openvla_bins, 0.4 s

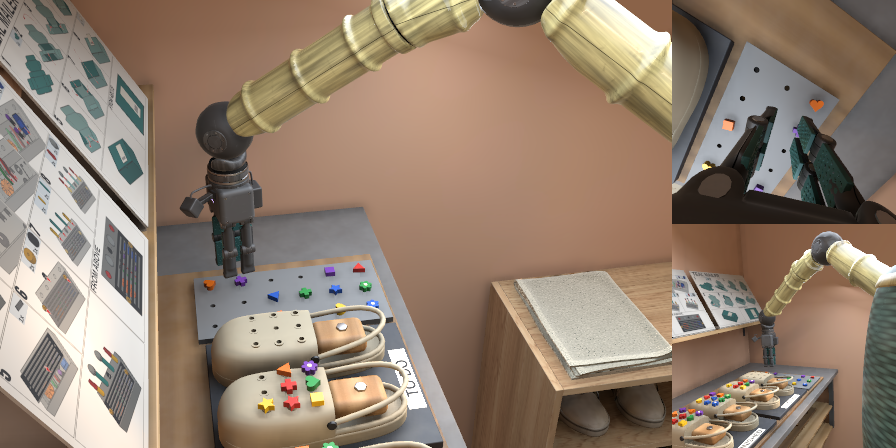R -167 57 1380, 0 85 52, -42 -47 78, 29. Camera 870, 0 -85 -52

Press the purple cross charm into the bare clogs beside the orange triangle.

124 137 160 128 113 119 66
